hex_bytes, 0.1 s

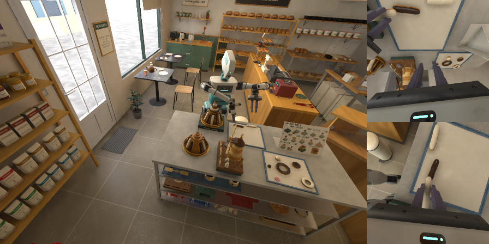R 650 1102 1406, 33 94 -2, -5 0 -100, 23. L 789 903 1311, -3 78 -63, 100 0 -4, 31. Base. Camera 1202, 3 64 77, 100 -5 0

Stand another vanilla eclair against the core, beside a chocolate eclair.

6BE89A78583172E732D9B800800800800800800C1C800800800
